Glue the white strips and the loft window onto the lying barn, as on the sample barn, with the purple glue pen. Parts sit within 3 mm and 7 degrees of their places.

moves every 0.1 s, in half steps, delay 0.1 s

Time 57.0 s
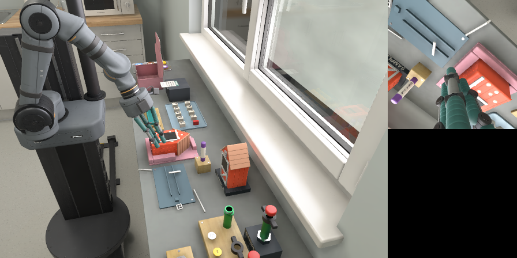C536 R468656446541590488409541492018e399548440

R465560453471520520500
R474552463470516519500
R483540477475512516500
R492528491484506509500
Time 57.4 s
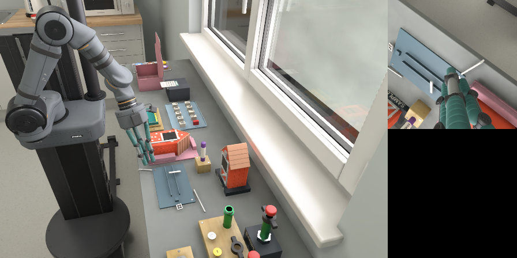C536 R460668435527590466404528499018e408555446

R497514497
R500502500497500500500
hold
hold
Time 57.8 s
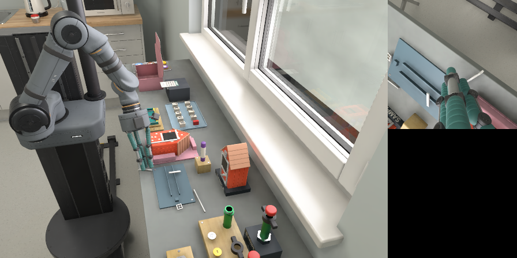C536 R459672434522588458403524500018e414558450

R500502500
R499506501
R499508504500502503500
R500510506
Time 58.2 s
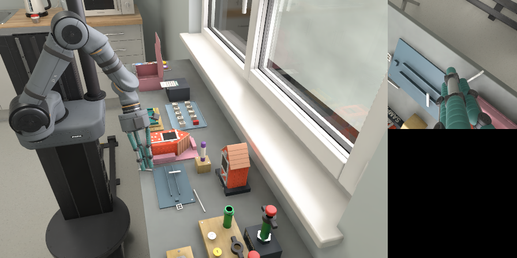C536 R459672434522588458403524500018e414558451

R500510503
R499508501
R500506500
R500506500
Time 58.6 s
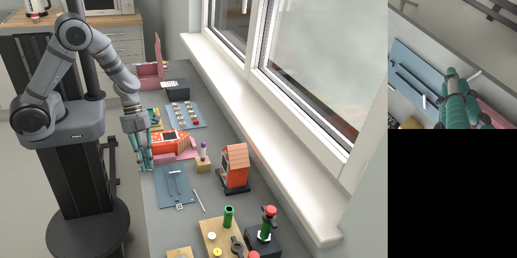C536 R459674435521588458403523501018e416560452

R500504500
R500504500
hold
R500502500
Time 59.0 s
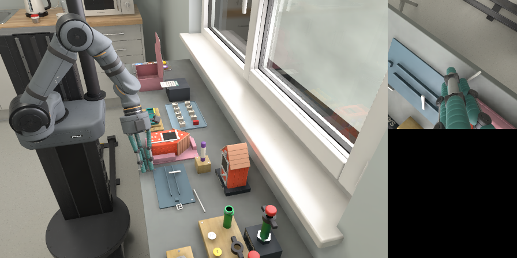C536 R459676435521588458403523501019e416560452

R500504500
hold
R500500500
hold
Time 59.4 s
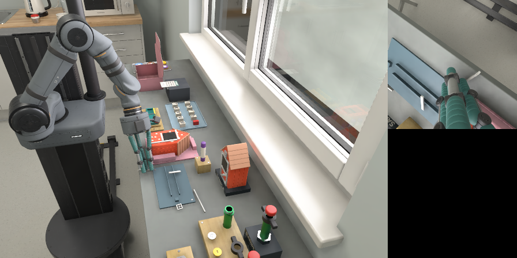C536 R459676435521588458403523501018e416561452

hold
hold
hold
hold
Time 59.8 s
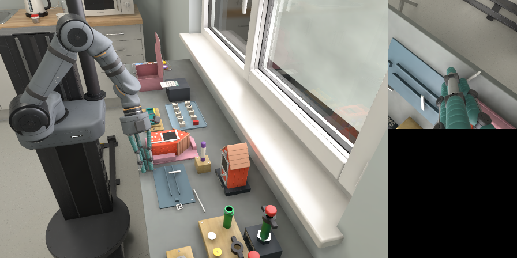C536 R459676435521588458403523501018e416560452

R501500499
R500502497
R501502493500498497500
R501502487
R500502482500500500500
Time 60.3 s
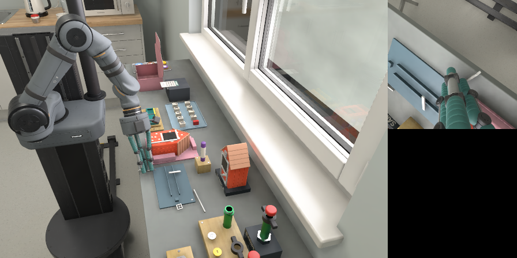C536 R459676434522588458403524500018e416560452

R500502479
R500502482
R499502489
hold
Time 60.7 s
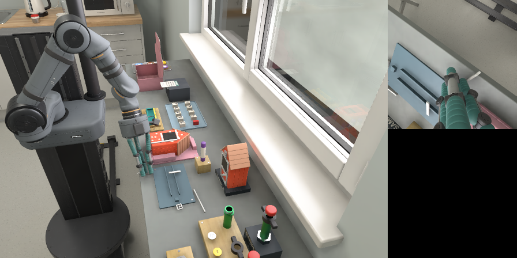C536 R459676430521588458403524500018e415560449

hold
R500498500
R500492500
R500494497
R501498496
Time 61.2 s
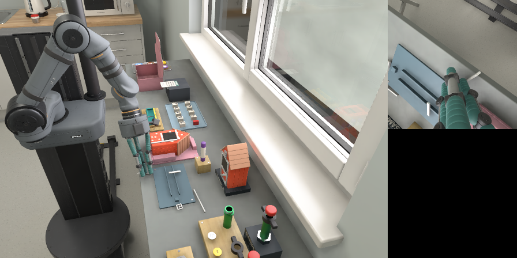C536 R459675430521588458403524500018e415560449

R501502496
R501506499
R500506500
R499504501
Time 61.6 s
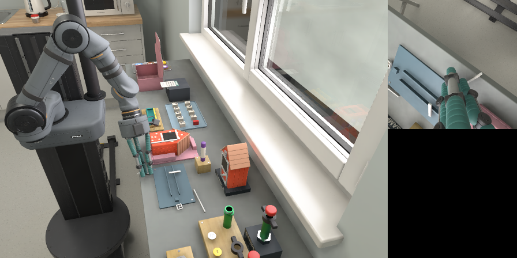C536 R459675429521588458403524500018e415560449

hold
hold
hold
R501502499
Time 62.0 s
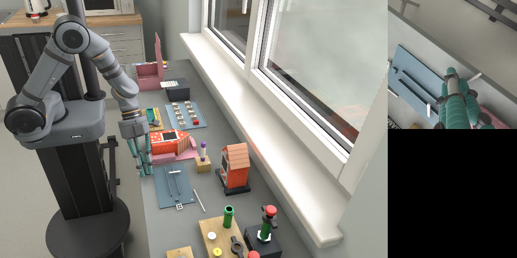C536 R459676429522588458403524500018e415560449

R501502496
R501502496
R501502493
R502502491
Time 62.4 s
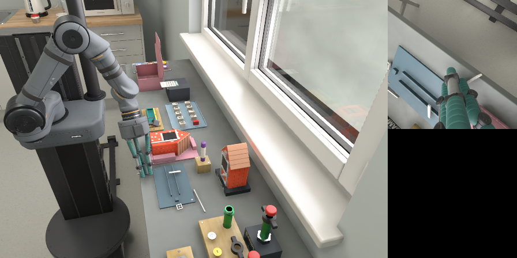C536 R459676429521588458403524500018e415560448

R502502491
R501500493
R500500494
R501500496
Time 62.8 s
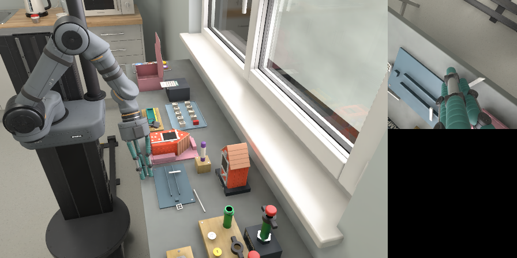C536 R459676427521588458403524500018e415561447

hold
hold
hold
R499490501503504500500
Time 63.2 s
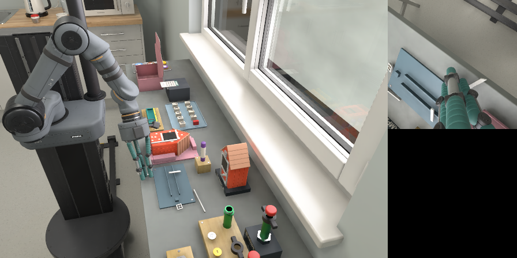C536 R459676427521588458403524500018e415561447

R497480503510508501500
R492482506523520501500
R489490509533532502503
R491496513539540505500
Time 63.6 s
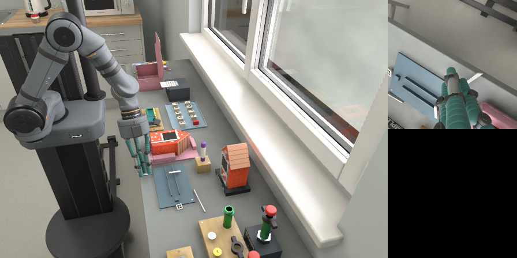C536 R458673428517593467404522514018e413557444

R492500515540542509504
R492504515538542512500
R492508515533542511500
R494514513525530508500
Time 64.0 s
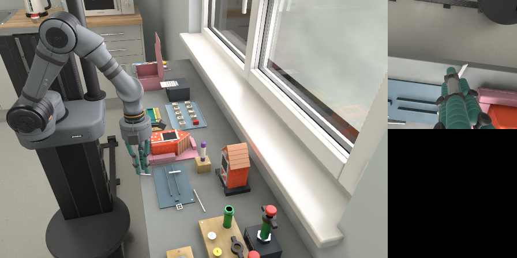C536 R456673430504599491413508548019e415555435

R496518507514518505500
R497512503506508502500
hold
hold
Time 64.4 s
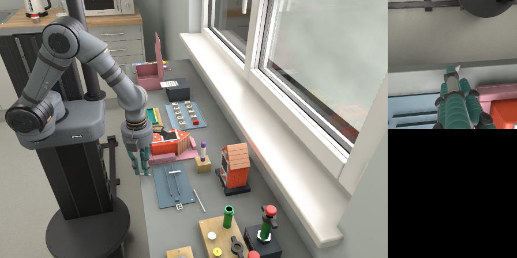C536 R456676432500600500419500559022e418557432

R500508497
R500514497
R499516499
R500514500
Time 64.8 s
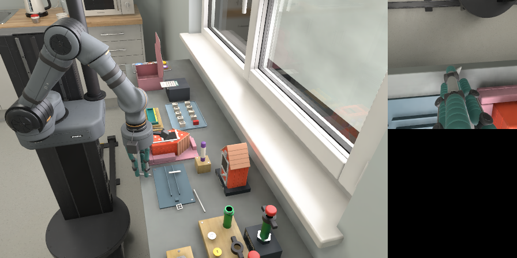C536 R456678431500600500419500559022e419558432

R500510500
R500504500500500500490
R500502500
hold
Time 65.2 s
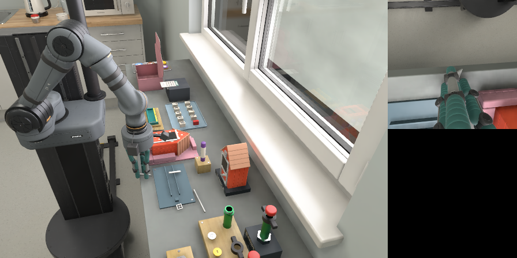C536 R455680431500600500419500559018e420559432

hold
R500500500500500500497
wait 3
R500498500
R500486500
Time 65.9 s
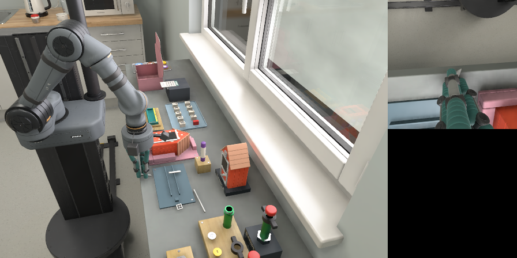C536 R455680431500600500419500559014e420559432

R500470506500502500500
R507450522500510500500
R512434540500520500500
R515426553500526500500
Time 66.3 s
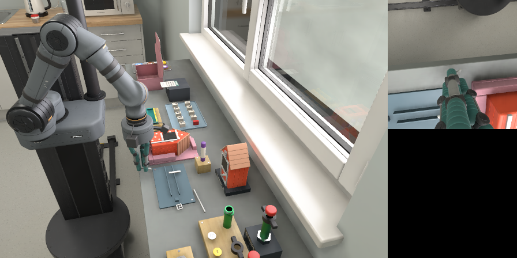C536 R456671434500600500422500563014e417556433

R515424561500530500500
R519440575500536500500
R522462587501540501500
R524482588500540503500
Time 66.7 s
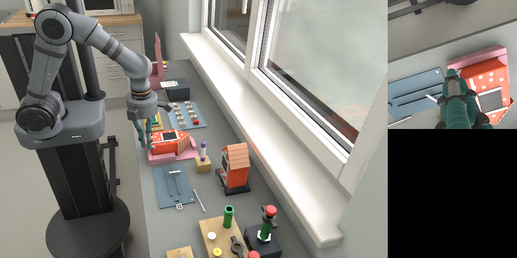C536 R460657449501600500440501580014e412551439

R522496578499538501500
R513512549500524500500
R504522522501512499500
R500516506
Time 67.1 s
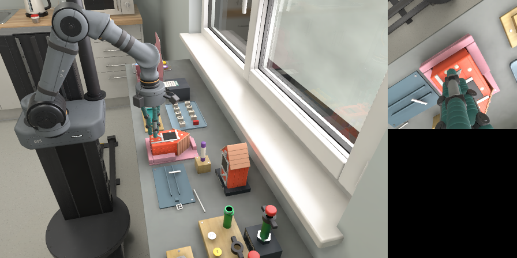C536 R464657463500600499460501592014e417552447

hold
hold
R500500500
R501504501501498501500
R500508503
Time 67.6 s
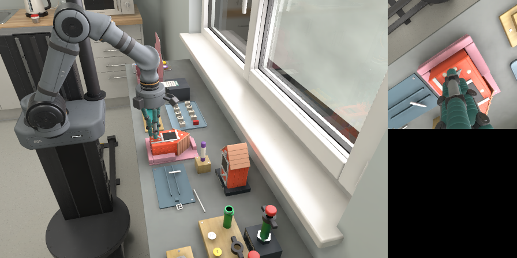C536 R464659463501600500461500592014e418552448

R500508503
R499506501
R500504500
R500504500
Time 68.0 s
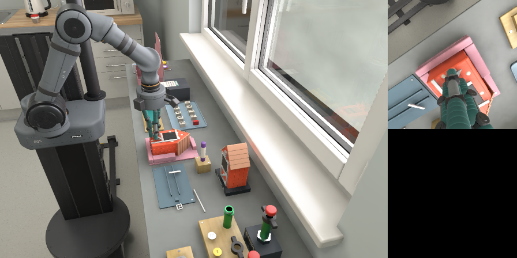C536 R464660464500600500460500592014e419553448

R500504500
R500504500
R500504500
hold
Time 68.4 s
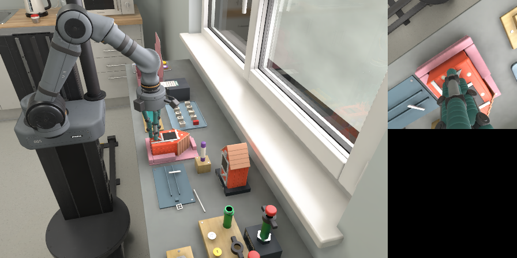C536 R464661464500600500461500592014e419553448

R500500500
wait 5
R500500500500500500505
hold
hold
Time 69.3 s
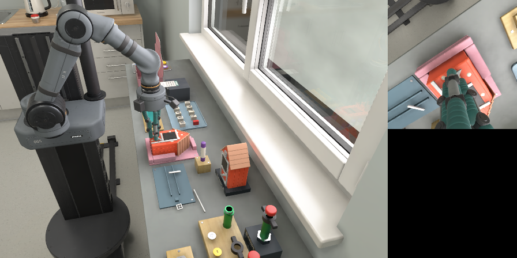C536 R464661464500600500461500592016e419553448

hold
hold
R501492499
R503480497499498501500
R514476478498496506500
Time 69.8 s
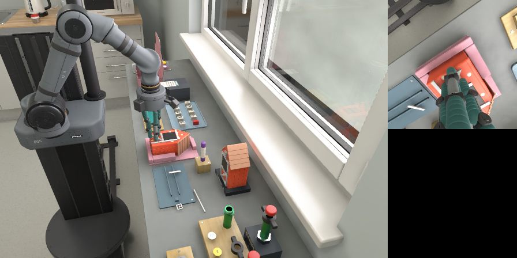C536 R464661464500600500461500592019e419553448

R531484450497494513503
R544492427496492520500
R550496416493490523500
R549514418494490522500
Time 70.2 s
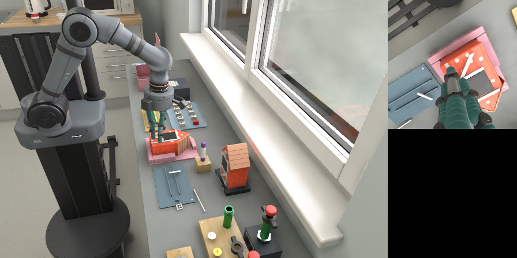C536 R470657454491600498457498590022e426555446

R544542427494490519500
R539558435494492516500
R534558447494494513500
R522550463495496509500
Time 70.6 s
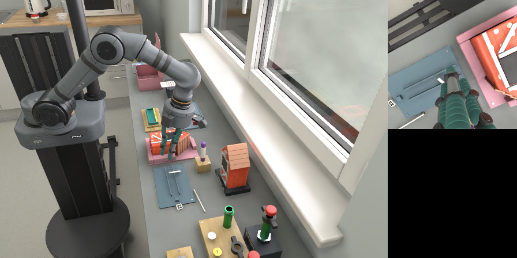C536 R480664438475597494451493587022e445567442

R510538482497498503500
R504524493
hold
hold
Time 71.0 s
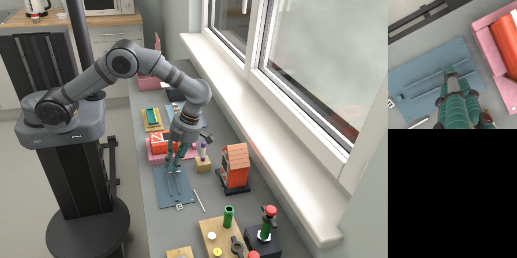C536 R483672432471595491450492586022e452575441

R500500503
R502506504500502500500
R502512504500504500500
R502516504
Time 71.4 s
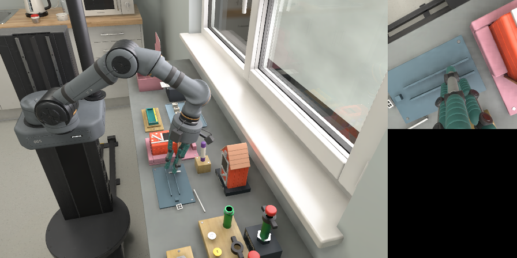C536 R483673433471595491450493586022e452575441

R500514503
R500510500
R500506500501502499490
R500502500
